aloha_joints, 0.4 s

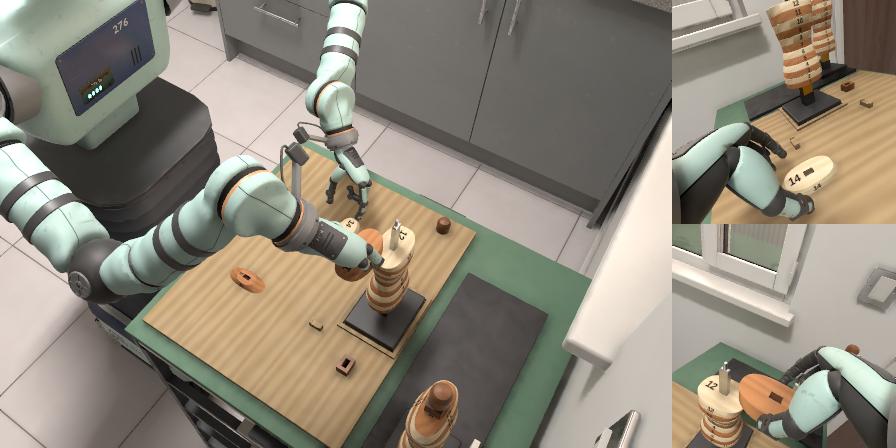R joints 69 22 -10 83 72 -109 80, 644 -77 305, 1 45 -89, 100 -3 0, 26, tips 13 12 104, 14 63 105, 6 38 53. L joints 59 64 -75 116 42 -47 109, 488 128 67, -2 -45 -89, -100 3 0, 34, tips 13 -7 105, 13 -72 106, 6 -36 63. Torso joints 228. Base. Camera 856 -448 983, -32 48 -82, 83 55 -1
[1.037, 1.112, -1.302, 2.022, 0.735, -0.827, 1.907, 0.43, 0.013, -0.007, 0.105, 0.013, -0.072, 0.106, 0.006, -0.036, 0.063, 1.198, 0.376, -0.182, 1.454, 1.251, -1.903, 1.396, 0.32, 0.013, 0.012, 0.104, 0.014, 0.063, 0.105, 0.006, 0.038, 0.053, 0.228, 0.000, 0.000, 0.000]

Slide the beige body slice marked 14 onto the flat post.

[1.037, 1.112, -1.302, 2.023, 0.736, -0.827, 1.907, 0.43, 0.013, -0.008, 0.105, 0.013, -0.072, 0.105, 0.006, -0.037, 0.063, 1.280, 0.350, -0.189, 1.341, 1.247, -1.867, 1.339, 0.13, 0.014, 0.028, 0.101, 0.015, 0.047, 0.101, 0.006, 0.038, 0.053, 0.227, 0.000, 0.000, 0.000]
